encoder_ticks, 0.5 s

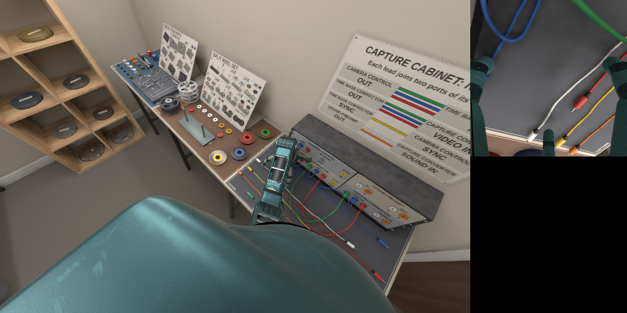R joints -22 24 85 -14 -78 -155, 524 160 885, -10 1 -99, -99 7 10, 148, tips 0 -85 152, 73 42 152, -73 42 152. Torso joints 732. Base. Camera 81 48 1614, 40 37 -84, 68 -73 0
1795,2321,3018,1883,1159,286,148,0,-85,152,73,42,152,-73,42,152,732,0,0,2048

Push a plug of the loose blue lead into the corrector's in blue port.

1763,2261,3115,1869,1114,305,147,0,-85,153,73,42,152,-73,42,152,732,0,0,2048
